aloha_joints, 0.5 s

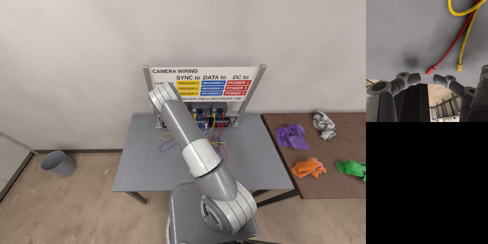R joints -27 64 -23 127 36 29 42, 291 -29 26, -42 -15 -89, 15 -98 10, 26, tips 0 -26 158, 30 125 157, 0 24 160, -30 124 157. Torso joints 921. Base. Camera 14 147 983, 61 -9 -79, -14 -99 0
[-0.476, 1.123, -0.405, 2.213, 0.634, 0.512, 0.727, 0.17, 0.000, -0.026, 0.158, 0.030, 0.125, 0.157, 0.000, 0.024, 0.160, -0.030, 0.124, 0.157, 0.921, 0.000, 0.000, 0.000]

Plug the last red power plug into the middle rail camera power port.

[-0.417, 1.133, -0.511, 2.124, 0.564, 0.810, 0.840, 0.17, 0.000, -0.025, 0.158, 0.030, 0.125, 0.157, 0.000, 0.024, 0.160, -0.030, 0.124, 0.157, 0.921, 0.000, 0.000, 0.000]
